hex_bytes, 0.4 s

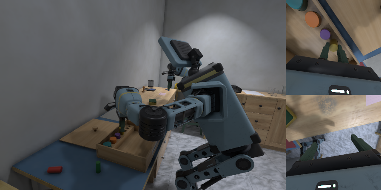R 286 272 1412, 0 100 0, 34 0 94, 110. L -98 387 727, -1 100 1, -34 -1 94, 26. Base. Camera 462, 1 25 97, 100 -5 0

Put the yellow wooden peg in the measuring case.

800800800800800800000800801888800800800D67800800800
